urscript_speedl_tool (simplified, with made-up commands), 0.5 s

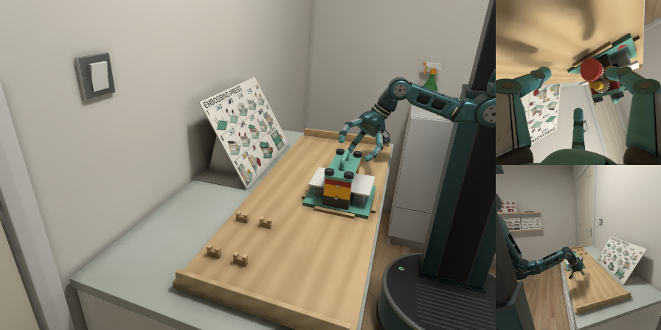R 332 433 1048, -61 61 -51, 5 -61 -79, 94, tips 0 -55 152, 48 28 153, -48 28 152. Base. Camera 528, 0 42 91, 100 1 0

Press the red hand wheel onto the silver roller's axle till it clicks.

speedl(in_tool([-0.064, 0.041, -0.120, 0.00, 0.00, 0.00]), a=5)
rq_move(91)
set_thumb([0.000, 0.000, 0.000])
set_index([0.000, 0.000, 0.000])
set_middle([0.000, 0.000, 0.000])
set_base([0.000, 0.000, 0.000])
